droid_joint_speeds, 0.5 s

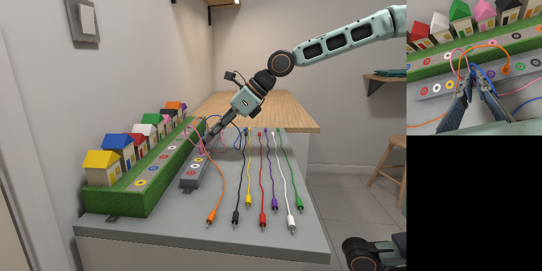R joints -5 15 -8 94 8 26 -8, 694 -18 76, 70 0 -71, 0 -100 0, 10. Torso joints 43. Base. Camera 559 659 303, 21 -93 -31, -98 -21 -5

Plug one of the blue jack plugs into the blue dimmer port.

[0.02, 0.01, 0.01, -0.01, 0.03, 0.00, -0.03, 1.00, 0.000, 0.000, 0.000, 0.000]
